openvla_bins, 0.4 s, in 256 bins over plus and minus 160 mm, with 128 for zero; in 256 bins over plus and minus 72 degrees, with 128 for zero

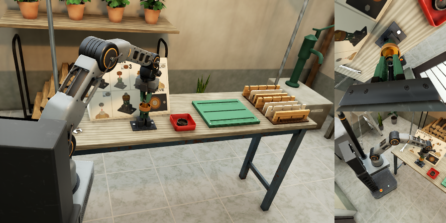R -100 -62 1267, -13 84 52, 95 26 -19, 16. Base. Camera 778, 12 -84 -52

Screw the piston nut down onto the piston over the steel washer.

128 127 129 128 128 128 85 128 128 128
